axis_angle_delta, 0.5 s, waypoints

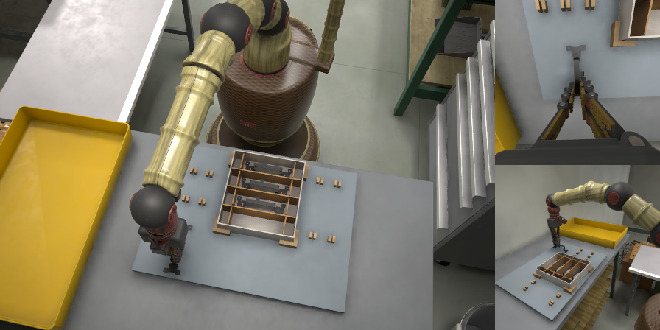R 798 34 890, 0 -1 -100, -17 98 -1, 10. Base. Camera 1030 310 1935, -44 -16 -88, -36 93 0

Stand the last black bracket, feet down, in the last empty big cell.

position: -1.5 1.9 6.8; rotation: 0.00 -0.02 1.00 9.2; gripper: 0.0
base: 0.0 0.0 0.0
